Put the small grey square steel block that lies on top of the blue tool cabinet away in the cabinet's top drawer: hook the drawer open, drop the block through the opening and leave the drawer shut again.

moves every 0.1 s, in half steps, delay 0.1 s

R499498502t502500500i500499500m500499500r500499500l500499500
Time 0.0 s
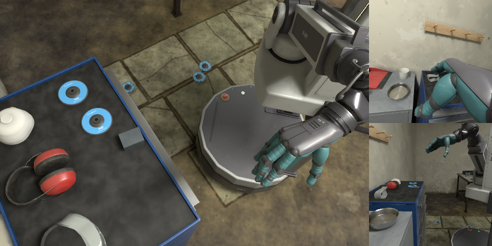C564 R554647290481581445405471489093t515490622i521603619m504605623r487605619l472601598e591629346

Rt500499500i500487504m500487501r499500499l500491505
Ri500483504m500482502r499488503l496491505
Rt499500500i501484503m499485502r497483504l495489505
Ri500483501m499483499r497482503l497485505
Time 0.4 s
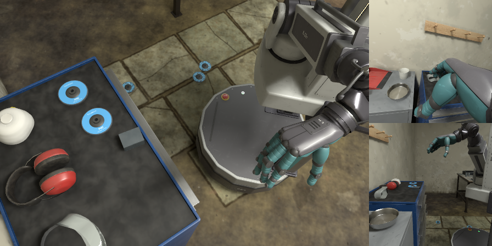C564 R554647290481581445405471489086t515489622i521590623m504591624r486599621l469593603e591629346

Ri500484500m500483498r498482502l498485504
Ri499487500m501483497r501483500l500485503
Ri500490500m501484496r502483499l502486501
Ri500494500m501484495r502483498l504486500
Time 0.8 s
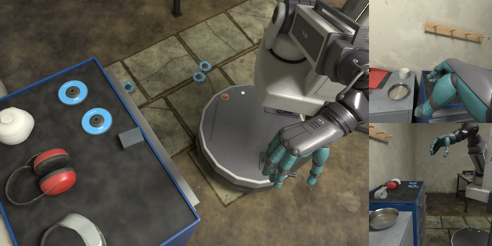C564 R555647290481581445405471489065t515490622i521571623m504569622r485573623l467573608e591629346

Rm501485494r502483496l505487499
Rm501485493r502484495l505487498
Rm500486492r502484494l505487497
Rm500487491r502485493l505487496
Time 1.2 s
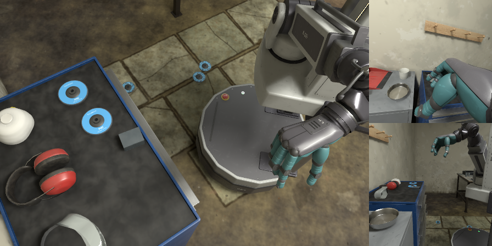C564 R555647290481581445405471489055t515490622i521567623m505552615r487555619l473559606e591629346

Rm500488490r502485492l505488495
Rm501488489r502486491l505488494
Rm500489488r502487490l505489493
R495498505m500490488r501489490l504490493
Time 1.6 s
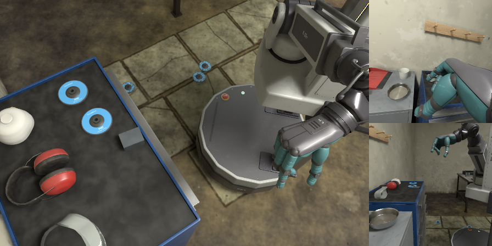C564 R555647290481581445405471489047t515490622i521567623m505536602r490537609l478543600e591629346

Rm500492488r501492492l504493494
R497498505m500495490r501495493l503495495
Rm500498493r501497494l503497496
Rm500500494r501498495l503498496
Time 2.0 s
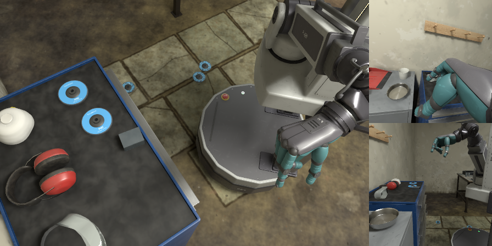C564 R554647290481581445405471489042t515490622i521567623m505527588r491527599l481534593e591629346

R493500506m500500495r500498495l503498496
R479508520503504495500m500500495r500498495l502499496
R461520538506506490500m500501495r500499495l502499496
R446528554507508488500m500501495r500499495l503499496
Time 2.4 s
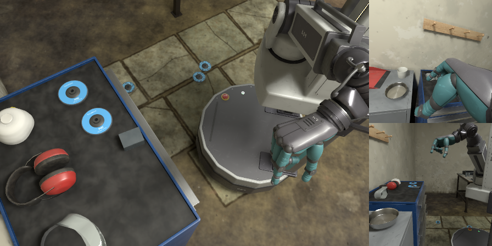C564 R551649293482583447404473490042t515490622i521567623m505527582r492525593l481531589e589629347

R436534563510512485500m500501495r500499495l503498495
R432536568512512482500m500501495r500499495l503498495
R428538571511512480500r500500495l503499495
R427538574511512478500r500500495l503499495
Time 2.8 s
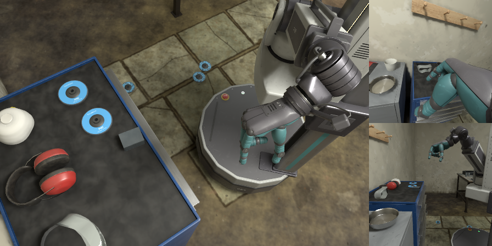C564 R538657306489588454401485496043t515490622i521567623m505528575r492523586l482529584e578631354

R427540576511512478500r500501496l503499495
R429540575510512477500r499501495l502499495
R432538577508512477500r499501495l502500495
R432538577506512478500r499501495l502500495
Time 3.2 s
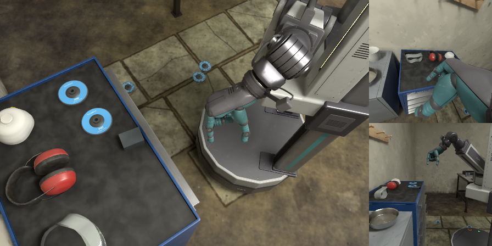C564 R523666322501592461400503504043t515490622i521567623m505529574r492524579l482528578e563633363

R432538579506512476500r500501495l502500495
R433540580503510474500r500501495l502500495
R433540580502510477500r499501495l502500495
R435540582502510477500r499501495l502500495
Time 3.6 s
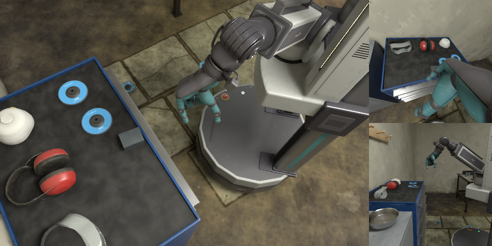C564 R509675339515591462403521512043t515490622i521567623m505529574r492525572l482528573e546636373

R438540583500510477500l502501495
R438542585498510478500l502501495
R440542585496510478500l502501495
R440542585494510479500
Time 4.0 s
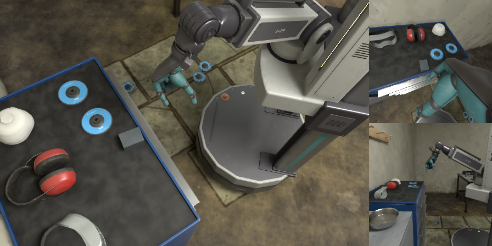C564 R496684356528587460409538518043t515490622i521567623m505529574r492526567l482528568e529641386

R440544585492508479500
R441544587492508479500
R441542587490510480500
R443542588489510482500
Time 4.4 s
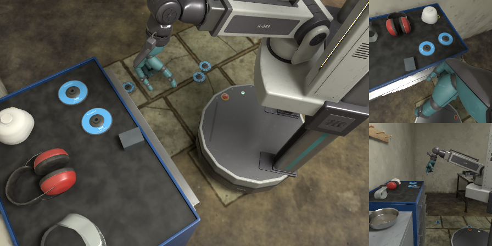C564 R484693374539579452418554521043t515490622i521567623m505529574r492526566l481529567e513647402

R443544588489510482500
R445546587489510482500
R445546587487508483500
R446546589486508485500
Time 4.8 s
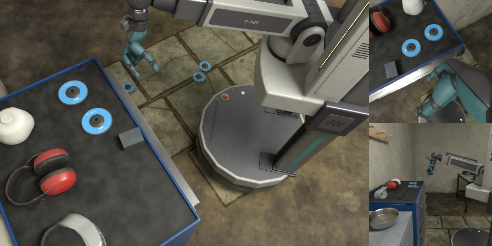C564 R472703393546567442428566521043t515490622i521567623m505529574r492526566l481529567e497656420

R446546589486510487500
R447546587486512487500
R447546587486510487500
R447548587485510490500
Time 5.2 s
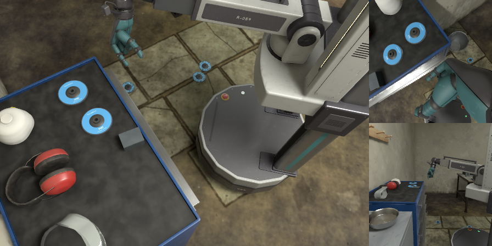C564 R461712411548555431437576517043t515490622i521567623m505529574r492526566l481529567e483666440

R449550586485510492500
R449550586488512493500
R450550584490512494500
R453550577491512496500
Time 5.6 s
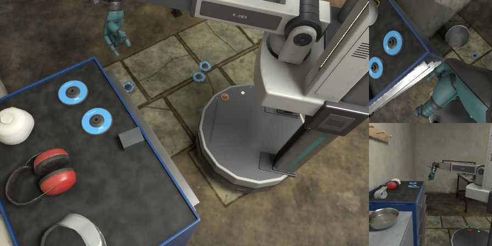C564 R449723429545544422444582513043t515490622i521567623m505529574r492526566l481529567e471678460

R456548566491510498500
R464542549493508498500
R472534526496506499500
R483522492498504501500
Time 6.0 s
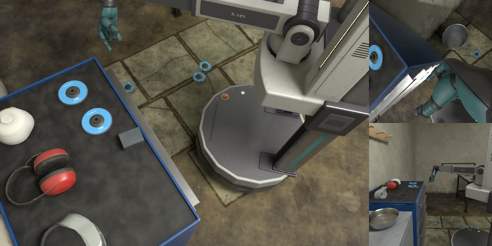C564 R441732441541537417447584511043t515490622i521567623m505529574r492526566l481529567e463689475

R494510469500502500500
R499504467
R501502479
R500500492
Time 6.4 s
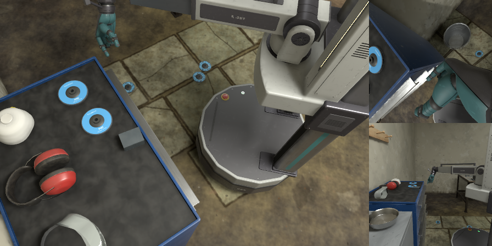C564 R439735436540537416447584512043t515490622i521567623m505529574r492526566l481529567e461692472

hold
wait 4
R500502500
hold
R500500500
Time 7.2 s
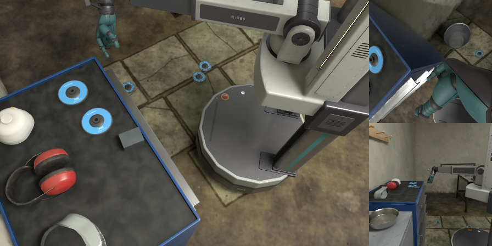C564 R439735435540537416447584512043t515490622i521567623m505529574r492526566l481529567e461692471

hold
hold
R494510479504502493500
R490518457510504485500
R494516448515504479500
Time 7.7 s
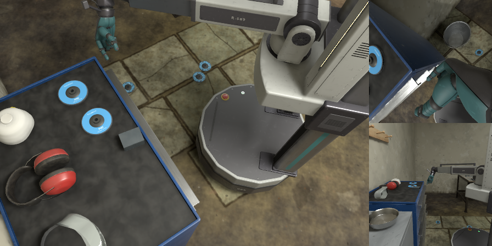C564 R439736432540537416450585514043t515490622i521567623m505529574r492526566l481529567e461693469

R500508448516504475500
R507504450517506472500
R513504455518506474500
R515500463515504477500
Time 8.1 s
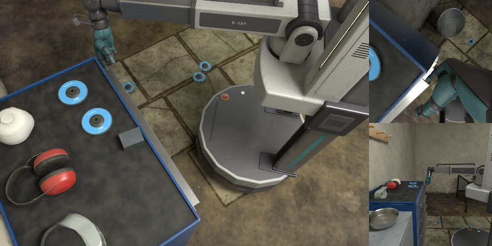C564 R439738421544540420467591527043t515490622i521567623m505529574r492526566l481529567e455692455

R514496475510504483500
R515498488506502490500
R519500493i499496499
R519500501i499493499
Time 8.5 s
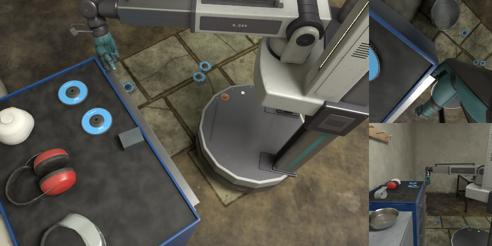C564 R443739416547541421478591534045t515490622i522571623m505529574r492526566l481529567e454691447

R521498509i498490498
R525498514i498488498
R528498517i497486497
R532496520i497486497
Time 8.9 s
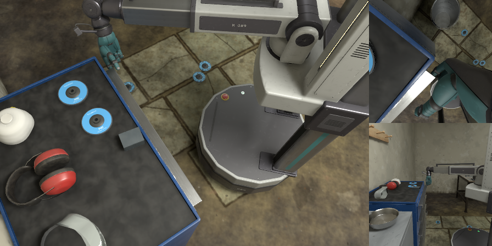C564 R446739417547541422477591534044t515490622i521569623m505529574r492526566l481529567e457691448

R535496522
R537496523
R542496526i500489498
R550496532i502490499
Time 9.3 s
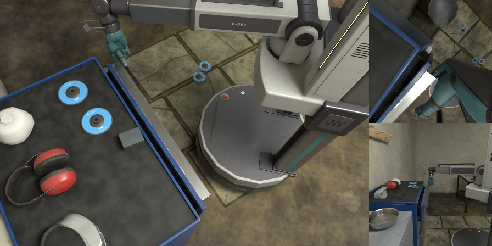C564 R453739422547540421477591533043t515490622i519567623m505529574r492526566l481529567e463691451

R560494538i503491499
R565494540
R565496540i500491498
R565496540i498493499
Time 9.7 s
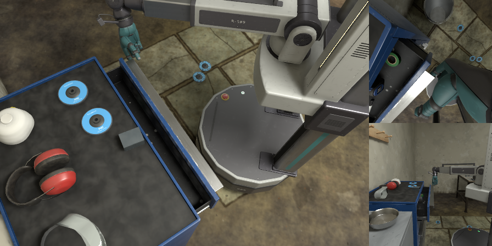C564 R464739430547540421478592533044t515490622i524569624m505529574r492526566l481529567e474691457

R564496538i496494499
R563496541i495493498
R561496541i495494499
R554498537
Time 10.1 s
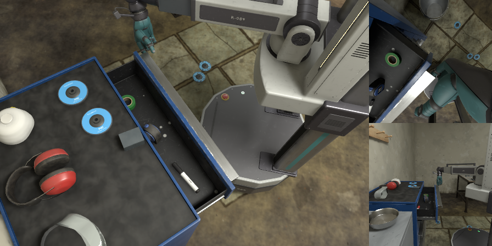C564 R477739438547540421478592533044t515490622i520570623m505529574r492526566l481529567e486691463

R544498534i498491498
R532496527i501493499
R522496519i503493499
Ri504491498
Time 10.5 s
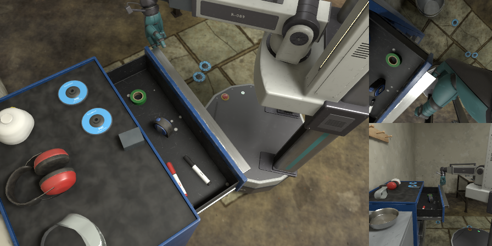C564 R486739444547540421478592533044t515490622i519569623m505529574r492526566l481529567e495691468

R504498505i503490498
Ri501489498
Ri499490498
R495496505i497491499
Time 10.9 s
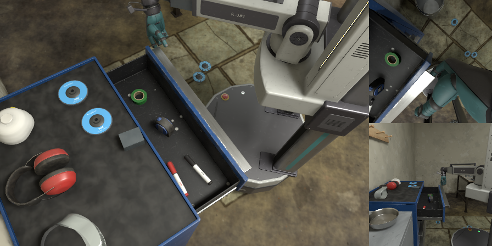C564 R487739444547540421478592533043t515490622i524567623m505529574r492526566l481529567e497691469

R480492510i496492499
R465490518i496492499
R458486536i496490498
R460484550502500501500i498491498
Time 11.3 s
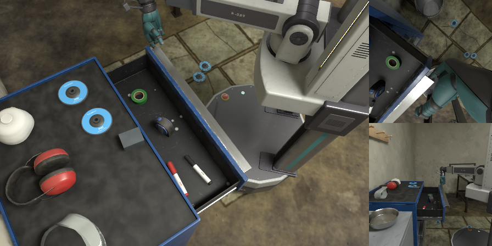C564 R482738447547540421478592533043t515490622i519568623m505529574r492526566l481529567e493690471

R468476542507504504500i500497499
R478466516514506507500i502503500
R483458482521508509500i503506501
R483454453524508512500i502504501
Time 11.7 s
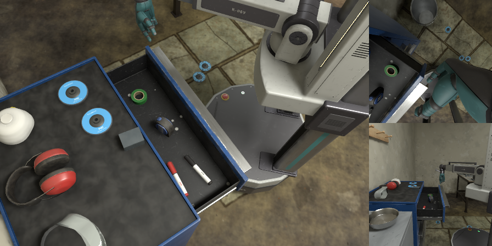C564 R475732453543547423476588541041t515490622i519564622m505529574r492526566l481529567e487685475

R484454428527508515500
R486456411528510519500
R490458401527512522500
R495462398527512522500
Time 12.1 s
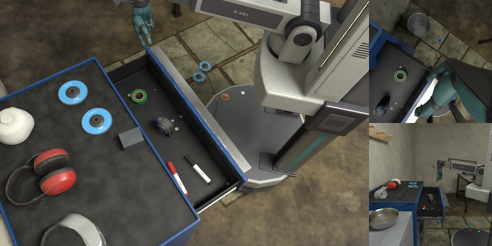C564 R472723437531567433469574560043t515490622i521567623m505529574r492526566l481529567e492672455

R499464397525512524500
R501466396524512527500
R503470396522512527500
R505472395522512527500
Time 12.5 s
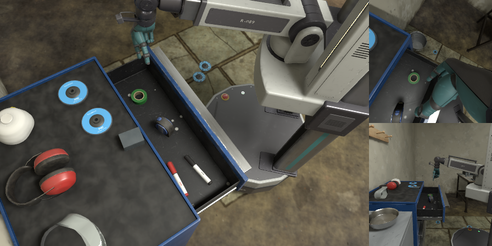C564 R471715414511583446463554576043t515490622i521567623m505529574r492526566l481529567e502664428

R507472395520512528500
R507474395519510530500
R509476394517508531500
R511476395515508531500
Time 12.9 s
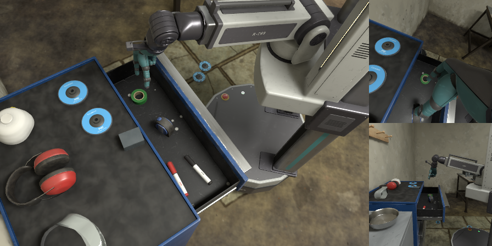C564 R472710391488591460460532586043t515490622i521567623m505529574r492526566l481529567e514661402

R511478395513508534500
R511482395513506534500
R510486398511504532500
R507492405508504531500
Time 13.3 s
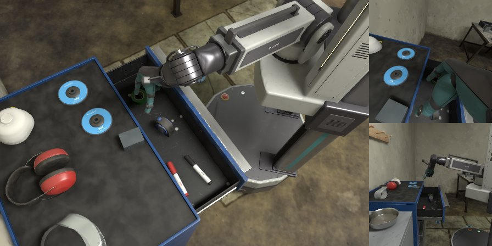C564 R474705365461588473459510591043t515490622i521567623m505529574r492526566l481529567e527664372

R505500418505502528500
R501510434504500522500
R493524460501500512500
R486534485
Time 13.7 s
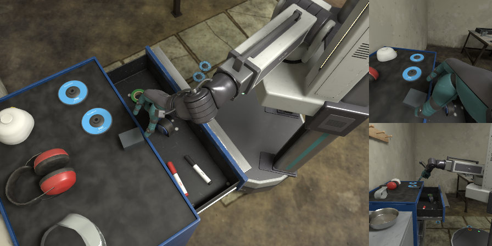C564 R474706351447581476459500591043t515490622i521567623m505529574r492526566l481529567e531669360

R487530499
R490520501
hold
hold
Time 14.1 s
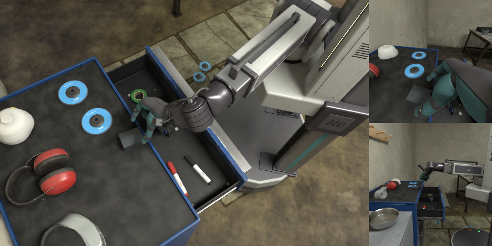C564 R472711350447581476459500591043t515490622i521567623m505529574r492526566l481529567e530674357

R499500502
R499500502
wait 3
R499498504
hold
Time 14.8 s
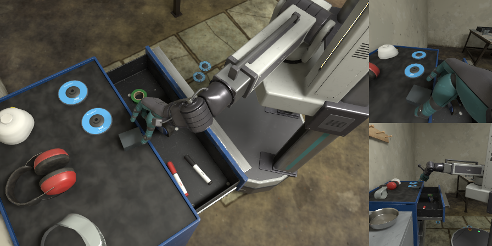C564 R472711350447581476459500591043t515490622i521567623m505529574r492526566l481529567e530674357

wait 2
Ri500502500m500500501l502500498
Ri501511501m500504514r500501503
Ri502524499m500522536l501501499
Ri503531497m500552546r499502506l501502500
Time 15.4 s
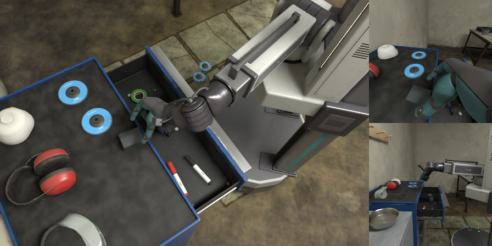C564 R472711350447581476459500591047t515490622i521574624m505530582r492526567l481528566e530674357

Ri502525495m501568533r499504508l502501501
Rm501554514r499504507l501503504
Rm501531501
Rr500501502l500502503
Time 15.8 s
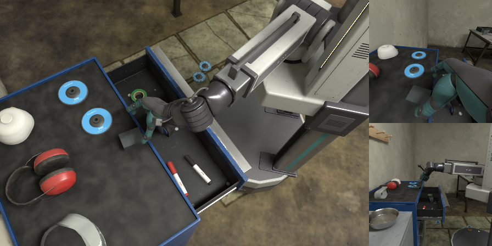C564 R472711350447581476459500591093t515490622i524602619m506598624r491530576l482531568e530674357

Rr500501502
R497506497500498500500t500504500i500497501m500496500
R499518488500496500500t500507500i500494502m500491500l501501501
R495530483t500510500i500491503m500489500
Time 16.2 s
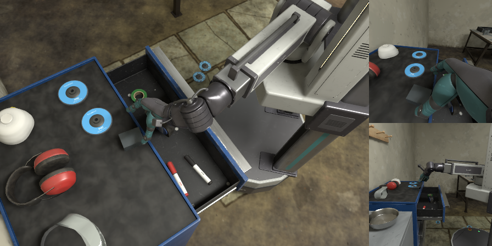C564 R472712349447581475458500591093t515492622i524602620m506602623r491531578l482532570e530675357

R489542484500498500500t500510500i500490503m500489500
R485546490t500511500i500489502m500489500
R484540494t500511500i500490501m500496500
R486532495t500503500i500496501m500496500
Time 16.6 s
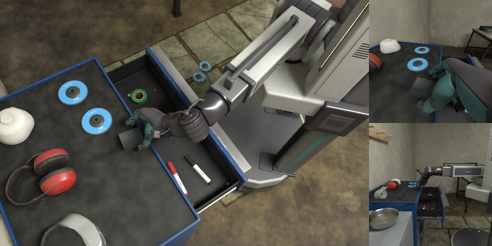C564 R470721346447581475457500590069t515505622i524589623m506588623r491532579l482532570e528682354

R491524498t500501500i500497500m500497500
R494516500t500501500
R494512500
Rt500503500m500498500
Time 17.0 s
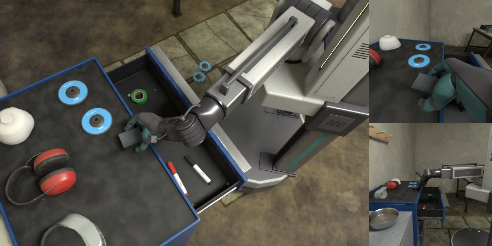C564 R468726345447581475457500590062t515508622i524584623m506585623r491532579l482532570e526686353

Rt501512499i500495500m500493499r500499496l501500498
R499500502t500501500i501500500m500499500r500500499l500500501
Ri500501500m500502500l500500501
Rr500500501
